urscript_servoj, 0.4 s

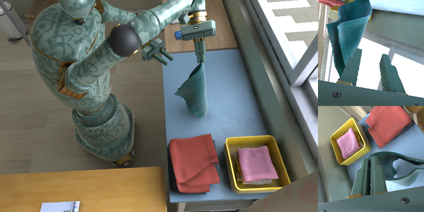R joints 149 8 -125 66 162 -149 28, 597 -228 1139, 8 -70 -71, -91 24 -35, 3. L joints 59 33 -66 138 19 -65 71, 486 -27 944, 70 -70 -17, 70 71 -2, 30. Torso joints 193. Base. Camera 464 -780 1695, -3 55 -83, 100 -3 -6
servoj([2.5990, 0.1473, -2.1860, 1.1463, 2.8243, -2.5965, 0.4961]) # right
rq_move(249) # right
servoj([1.0379, 0.5703, -1.1562, 2.4011, 0.3298, -1.1343, 1.2430]) # left
rq_move(186) # left
set_torso([0.193])
set_base([0.000, 0.000, 0.0000])

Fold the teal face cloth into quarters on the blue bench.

servoj([2.6010, 0.1469, -2.1873, 1.1454, 2.8273, -2.5976, 0.4960]) # right
rq_move(251) # right
servoj([1.0003, 0.2194, -1.1836, 2.2620, 0.3006, -1.5303, 1.3357]) # left
set_base([0.000, 0.000, 0.0002])
